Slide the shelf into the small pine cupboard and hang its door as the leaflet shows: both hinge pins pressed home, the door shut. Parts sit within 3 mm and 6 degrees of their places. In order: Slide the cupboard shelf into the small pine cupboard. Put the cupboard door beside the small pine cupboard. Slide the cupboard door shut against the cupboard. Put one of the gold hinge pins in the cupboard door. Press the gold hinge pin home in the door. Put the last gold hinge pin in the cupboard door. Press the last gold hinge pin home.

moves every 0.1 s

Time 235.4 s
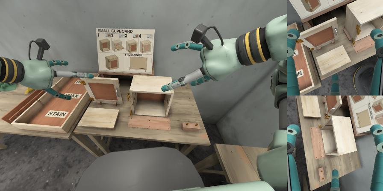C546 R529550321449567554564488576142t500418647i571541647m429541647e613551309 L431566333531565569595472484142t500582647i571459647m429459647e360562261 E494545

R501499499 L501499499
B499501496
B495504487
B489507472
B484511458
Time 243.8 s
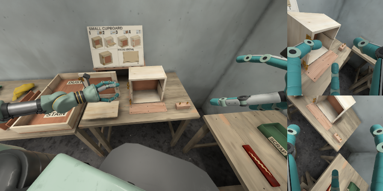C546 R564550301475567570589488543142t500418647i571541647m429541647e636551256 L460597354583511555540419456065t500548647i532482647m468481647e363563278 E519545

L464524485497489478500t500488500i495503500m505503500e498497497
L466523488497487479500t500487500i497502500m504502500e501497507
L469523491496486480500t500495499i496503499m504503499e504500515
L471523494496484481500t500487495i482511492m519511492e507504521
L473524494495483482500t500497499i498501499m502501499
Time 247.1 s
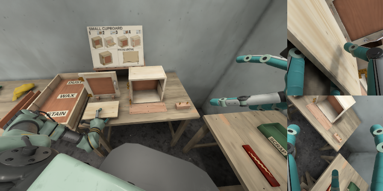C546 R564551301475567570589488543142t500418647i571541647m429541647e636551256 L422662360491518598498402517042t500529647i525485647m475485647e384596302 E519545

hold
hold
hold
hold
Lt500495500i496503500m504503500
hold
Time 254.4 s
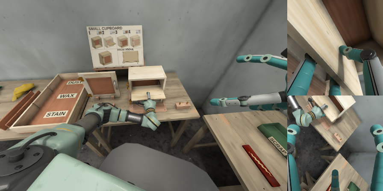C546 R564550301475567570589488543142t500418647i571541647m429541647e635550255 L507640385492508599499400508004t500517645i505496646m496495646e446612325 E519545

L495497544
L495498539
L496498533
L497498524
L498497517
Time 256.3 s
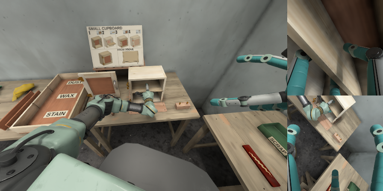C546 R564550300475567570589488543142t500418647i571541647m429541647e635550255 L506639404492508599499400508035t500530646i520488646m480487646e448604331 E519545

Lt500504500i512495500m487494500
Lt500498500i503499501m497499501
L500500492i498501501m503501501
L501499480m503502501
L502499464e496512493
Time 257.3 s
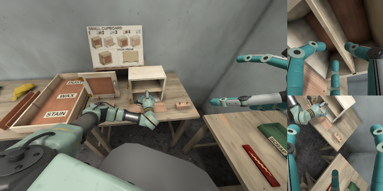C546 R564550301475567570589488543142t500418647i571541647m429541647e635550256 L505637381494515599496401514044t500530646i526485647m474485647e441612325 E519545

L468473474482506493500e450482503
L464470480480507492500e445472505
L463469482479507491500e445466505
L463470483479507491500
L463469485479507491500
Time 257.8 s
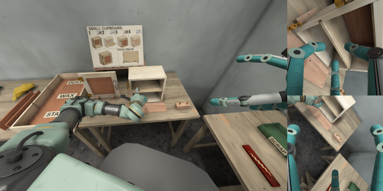C546 R564550301475567570589488543142t500418647i571541647m429541647e635550255 L491627372507542590488410543044t500530646i526485647m474485647e420602326 E519545

L464469487479507491500
L464468491479507492500
L464468494478507492500
L463467497478507492500
L463466500478507491500
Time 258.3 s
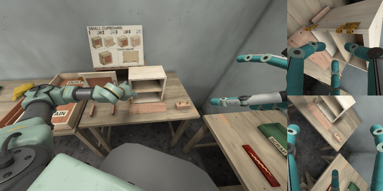C546 R564550301475567570589488543142t500418647i571541647m429541647e635550255 L477615369521566572484429569044t500530646i526485647m474485647e397582322 E519545

L463465502479506491500
L464465505479506491500
L463465509479507491500
L461466512479507491500
L457468517479507491500
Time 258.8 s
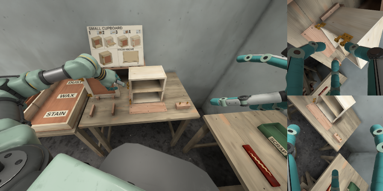C546 R564550301475567570589488543142t500418647i571541647m429541647e635550256 L461602372535581548484455588044t500530646i526485647m474485647e381566311 E519545

L452471523479507491500
L448477529482506492500
L447485535485505493500
L447493539488504494500
L447498542490504496500
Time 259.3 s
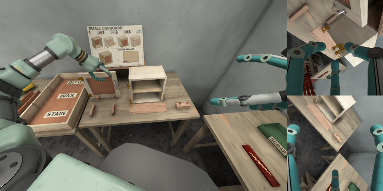C546 R564550301475567570589488543142t500418647i571541647m429541647e636550256 L441595385547585525487479597044t500530646i526485647m474485647e380562309 E519545

L449500541492503496500
L452500538493502497500
L457501534494501498500
L463504529495501499500
L469509525496501499500
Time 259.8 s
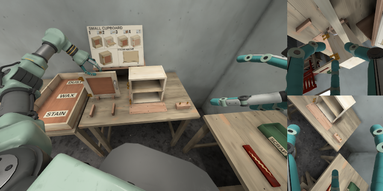C546 R564550301475567570589488543142t500418647i571541647m429541647e636550255 L422596400552584515490489599044t500530646i526485647m474485647e391561321 E519545

L477515519
L484520513
L490525507
L494526503500500501500
L498521500
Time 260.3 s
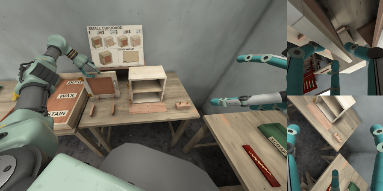C546 R564550301475567570589488543142t500418647i571541647m429541647e635550255 L416605405553584513491491599044t500530646i526485647m474485647e402561329 E519545

L500513499
hold
hold
hold
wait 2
Lt500496500i496502500m505503500
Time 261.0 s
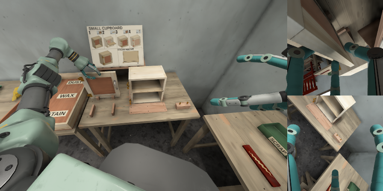C546 R564550301475567570589488543142t500418647i571541647m429541647e635550255 L416608406552584513491491599043t500530646i526485647m474485647e403563330 E519545

hold
Lt500496500i496503500m505503500
Lt500496500i496503500m505503499
Lt500496500i496503500m505503500
Lt500496500i496502500m505503500
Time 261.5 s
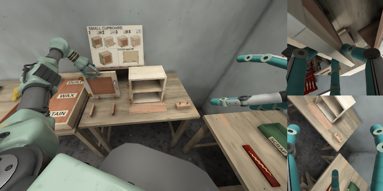C546 R564550301475567570589488543142t500418647i571541647m429541647e635550255 L416608406552584513491491599028t500523646i520489647m482490647e403563330 E519545

Lt500496500i495502500m504502500
Lt500496500i495503500m505503500
Lt500501500i495503500m505503500
Li495504500m500500499
Li495504499m499500499
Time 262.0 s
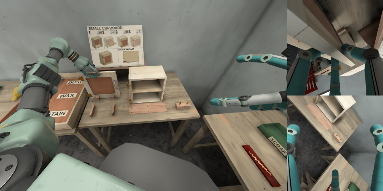C546 R564550301475567570589488543142t500418647i571541647m429541647e635550255 L416608406552584513491491599021t500523647i514491647m486492647e403563330 E519545

Li494504499
Li494504499
hold
Li495504499
Li495505499
Li495505499
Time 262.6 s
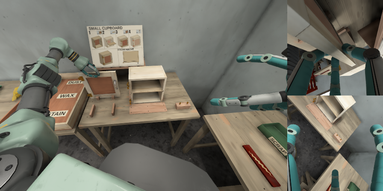C546 R564550301475567570589488543142t500418647i571541647m429541647e636550255 L416608406552584513491491599018t500524647i508493648m485491646e403563330 E519545

Lt500495498i495505496m505503498
Lt500488496i488509491m512507494
Lt500483493i482512486m518511489
L501495497t500483492i483513486m515509490
L501485497t500483492m514509491
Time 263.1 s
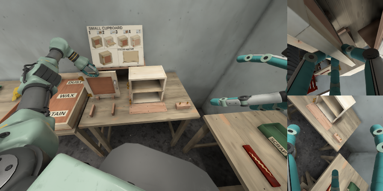C546 R564550301475567570589488543142t500418647i571541647m429541647e636550255 L416608405552584512491491599010t500522646i503494645m491495644e403563329 E519545

L501472496i485514488
L502460496
L504455493500500500500i484513487
L506462485e485488489
L509474477e470499479
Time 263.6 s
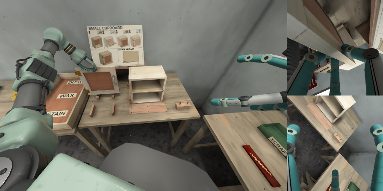C546 R564550300475567570589488543142t500418647i571541647m429541647e636550255 L417595404552585512491491599009t500522646i503494645m492495644e402557329 E519545

L510484470e463505473
L513490465e463506470
L516493457e462507465
L521496449
L527498442
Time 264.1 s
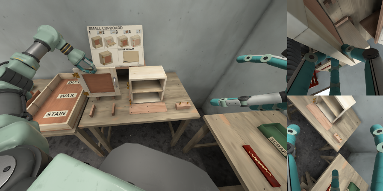C546 R564550300475567570589488543142t500418647i571541647m429541647e636550255 L422592390552585513491491599009t500522646i503494645m492495644e384560314 E519545

L534498441
L544499446
L552500456
L561501470
L566501483
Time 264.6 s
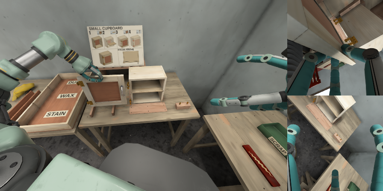C546 R564550301475567570589488543142t500418647i571541647m429541647e636551256 L440593371551585512491491599009t500522646i503494645m492495644e376560304 E519545

L569501494
L569502500e530505536
L569503503e535506538
L568505504e538506538
L568508504e542508538
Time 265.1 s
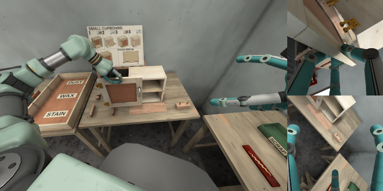C546 R564551301475567570589488543142t500418647i571541647m429541647e635551255 L467596370552585512491492599009t500522646i503494645m492495644e387563317 E519545

L567512505e544510536
L567516505e548512535
L565518505e548514531
L560519504e547514527
L553517504e543513522
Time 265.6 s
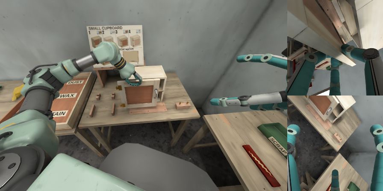C546 R564550301475567570589488543142t500418647i571541647m429541647e635550255 L495603373552585512491492599009t500522646i503494645m492495644e405568330 E519545

L544515503e537511517
L534511502e531510513
L521506500e520505508
hold
hold
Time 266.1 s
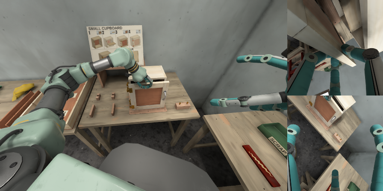C546 R564551300475567570589488543142t500418647i571541647m429541647e635550255 L508608374552585512491492599009t500522646i503494645m492495644e415571335 E519545

L499497499
hold
hold
L499499500
L498501501501501499500
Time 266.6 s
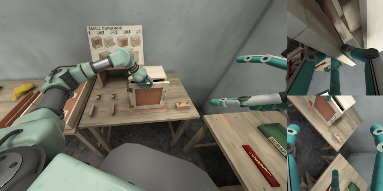C546 R564551300475567570589488543142t500418647i571541647m429541647e635550255 L508608374552585512491491599009t500522646i503494645m492495644e416571335 E519545

L497502501501502499500
L497502500
L498501499
hold
hold
